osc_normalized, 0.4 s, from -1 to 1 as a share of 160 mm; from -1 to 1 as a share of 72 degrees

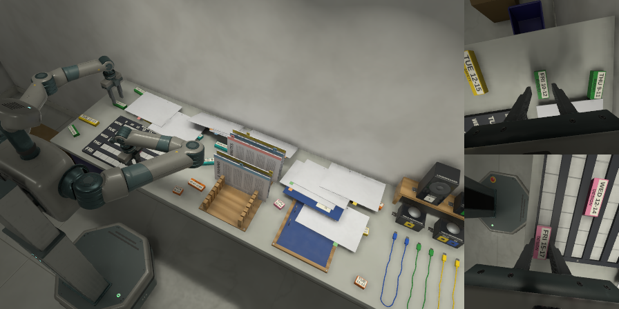R 392 -95 56, 0 0 -100, 100 1 0, 35. L 762 365 61, -1 0 -100, 100 -2 -1, 54. Base. Camera -234 -987 1387, 56 30 -77, 49 -87 2

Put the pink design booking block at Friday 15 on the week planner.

[0.002, -0.002, -0.008, 0.000, 0.000, 0.000, 0.61, 0.000, -0.004, 0.003, 0.000, 0.000, 0.000, 0.16, 0.000, 0.000, 0.000]
